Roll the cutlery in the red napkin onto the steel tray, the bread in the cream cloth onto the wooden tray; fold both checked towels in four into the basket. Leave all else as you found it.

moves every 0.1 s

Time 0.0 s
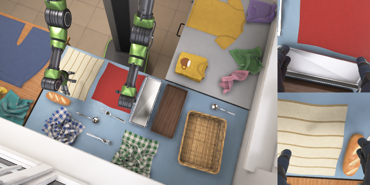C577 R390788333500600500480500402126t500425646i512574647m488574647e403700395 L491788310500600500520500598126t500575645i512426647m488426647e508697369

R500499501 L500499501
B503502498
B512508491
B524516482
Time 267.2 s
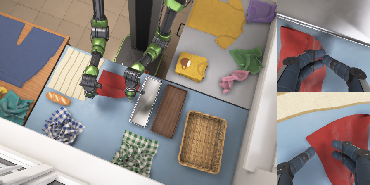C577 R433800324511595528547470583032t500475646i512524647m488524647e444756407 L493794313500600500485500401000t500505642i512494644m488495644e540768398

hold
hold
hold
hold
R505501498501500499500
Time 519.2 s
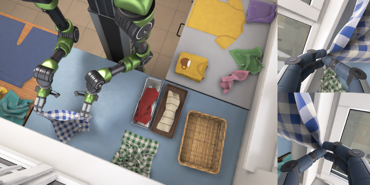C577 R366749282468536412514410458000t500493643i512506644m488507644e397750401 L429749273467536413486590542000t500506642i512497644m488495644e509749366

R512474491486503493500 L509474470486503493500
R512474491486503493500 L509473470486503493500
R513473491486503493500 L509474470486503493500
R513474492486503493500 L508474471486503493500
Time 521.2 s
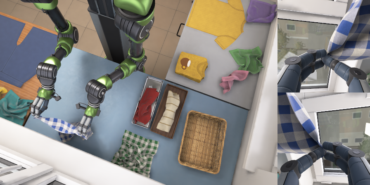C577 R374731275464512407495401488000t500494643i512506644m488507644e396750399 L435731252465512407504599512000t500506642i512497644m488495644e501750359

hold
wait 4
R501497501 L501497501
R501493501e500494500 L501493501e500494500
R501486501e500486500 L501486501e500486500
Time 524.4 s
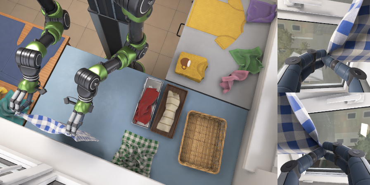C577 R374694275464512407495401488000t500494643i512506644m488507644e396712399 L435693252465512407504599512000t500506642i512497644m488495644e501712359

hold
hold
hold
hold
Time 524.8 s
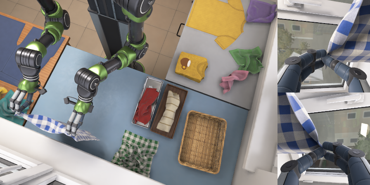C577 R374694275464512407495401488000t500494643i512506644m488507644e396712399 L435693252465512407504599512000t500506642i512497644m488495644e501712359

hold
hold
hold
hold
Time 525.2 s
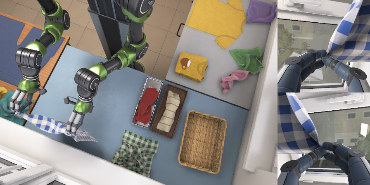C577 R374694275464512407495401488000t500494643i512506644m488507644e396712399 L435693252465512407504599512000t500506642i512497644m488495644e501712359

hold
hold
hold
hold
hold
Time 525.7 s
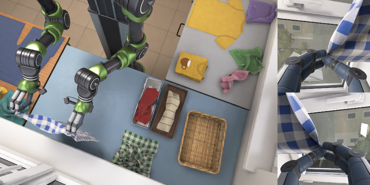C577 R374694275464512407495401488000t500494643i512506644m488507644e396712399 L435693252465512407504599512000t500506642i512497644m488495644e501712359

hold
hold
hold
hold
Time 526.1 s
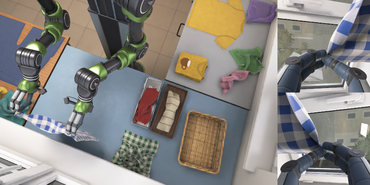C577 R374694275464512407495401488000t500494643i512506644m488507644e396712399 L435693252465512407504599512000t500506642i512497644m488495644e501712359

hold
hold
hold
hold
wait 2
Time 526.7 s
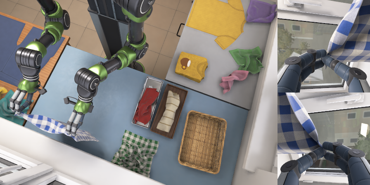C577 R374694275464512407495401488000t500494643i512506644m488507644e396712399 L435693252465512407504599512000t500506642i512497644m488495644e501712359

hold
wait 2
B496501500
B487502500
B475504500
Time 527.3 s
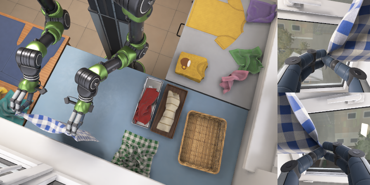C577 R374694275464513407495401488000t500494643i512506644m488507644e398712401 L435694252465513407504599512000t500506642i512497644m488495644e502712361

B464506500
B454508501
B445509501
B439510501
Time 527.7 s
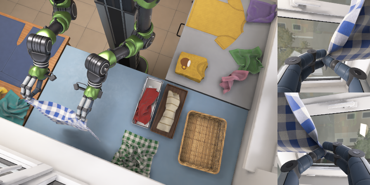C577 R385694293465512407495401489000t500494643i512506644m488507644e407712418 L445693270465512407504599512000t500506642i512497644m488495644e512712378

B436511500
B435511500
B436511500
B439510501
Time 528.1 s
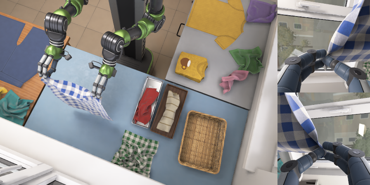C577 R400694317465512407496401489000t500494643i512506644m488507644e421712442 L460693295465512407504599512000t500506642i512497644m488495644e526712402

R500499501 B444509501
B451508501
B460507500
B470505500
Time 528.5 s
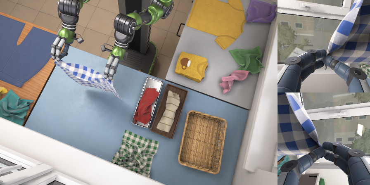C577 R410693335465512407496401489000t500494643i512506644m488507644e432712460 L471693312465512407504599511000t500506642i512497644m488495644e537712421

B482503500
B493501500
hold
hold
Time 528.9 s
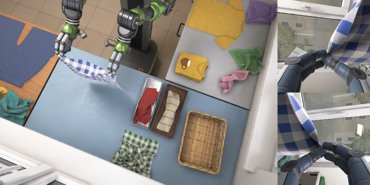C577 R413693341465512407496401489000t500494643i512506644m488507644e435712465 L474693318465512407504599512000t500506642i512497644m488495644e539712425

hold
hold
hold
hold
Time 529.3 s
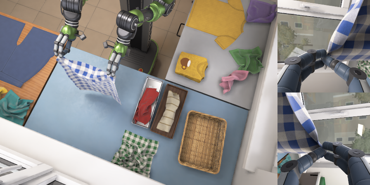C577 R413694340465512407495401488000t500494643i512506644m488507644e435712465 L473693317465512407504599512000t500506642i512497644m488495644e539712425

hold
hold
R498500499 L500500498
R498500501 L502500499
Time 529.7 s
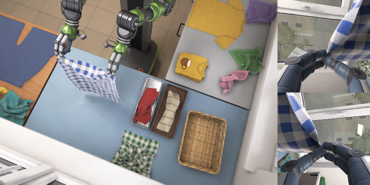C577 R413694340465512407496401488000t500494643i512506644m488507644e435712465 L473693317465512407504599512000t500506642i512497644m488495644e539712425

R497499503 L504499500
R497499504 L505499501
R496499504 L506499501
R495499503 L506499500
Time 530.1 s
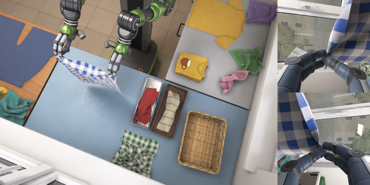C577 R412694341465512407495401488000t500494643i512506644m488507644e435712465 L474693317465512407504599512000t500506642i512497644m488495644e539712425

R495499503 L506499499
R494499502 L506499498
R495500503 L505499499
L504499500
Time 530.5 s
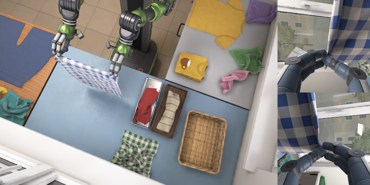C577 R410694341465512407495401488000t500494643i512506644m488507644e435712465 L476693316465512407504599512000t500506642i512497644m488495644e539712426

hold
R500499502
L501500501
hold
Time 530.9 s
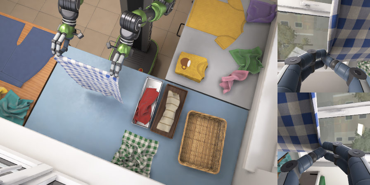C577 R410694341465512407495401488000t500494643i512506644m488507644e435712466 L477693316465512407504599512000t500506642i512497644m488495644e540712426

hold
hold
R500499501
hold
